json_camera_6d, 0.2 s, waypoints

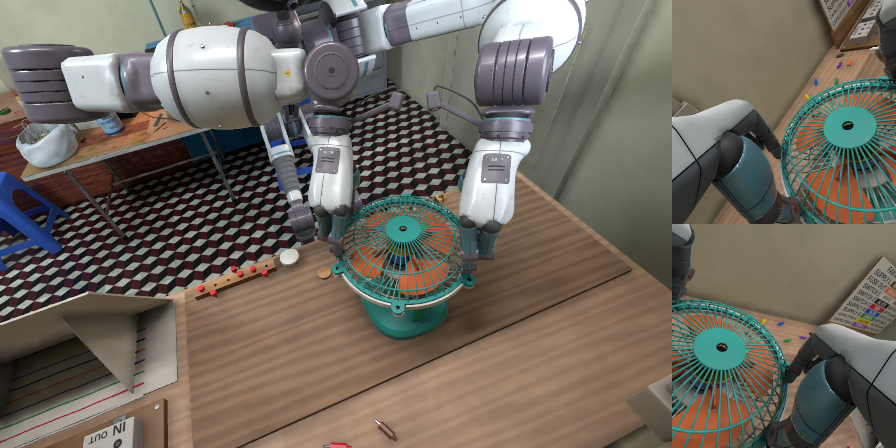R 13 12 593, 12 66 74, -24 74 -62, 38, tips 20 18 153, 21 98 155, 9 54 93. L 213 33 537, 13 67 74, 24 -74 63, 37, tips 20 -18 153, 21 -98 155, 9 -54 92. Base. Camera 1454, -13 -67 -73
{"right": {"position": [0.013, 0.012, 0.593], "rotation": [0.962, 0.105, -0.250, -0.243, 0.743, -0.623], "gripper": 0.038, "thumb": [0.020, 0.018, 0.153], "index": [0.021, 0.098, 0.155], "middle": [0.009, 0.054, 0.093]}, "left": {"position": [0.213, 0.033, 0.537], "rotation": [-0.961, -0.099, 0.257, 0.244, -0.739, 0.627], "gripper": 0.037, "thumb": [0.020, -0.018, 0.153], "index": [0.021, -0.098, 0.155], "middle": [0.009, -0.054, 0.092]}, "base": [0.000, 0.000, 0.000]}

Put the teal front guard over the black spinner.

{"right": {"position": [0.015, 0.011, 0.592], "rotation": [0.959, 0.109, -0.263, -0.254, 0.744, -0.618], "gripper": 0.023, "thumb": [0.032, 0.027, 0.152], "index": [0.023, 0.095, 0.155], "middle": [0.009, 0.054, 0.093]}, "left": {"position": [0.208, 0.033, 0.540], "rotation": [-0.959, -0.112, 0.260, 0.254, -0.742, 0.620], "gripper": 0.022, "thumb": [0.025, -0.023, 0.153], "index": [0.024, -0.089, 0.154], "middle": [0.009, -0.054, 0.093]}, "base": [0.000, 0.000, 0.000]}
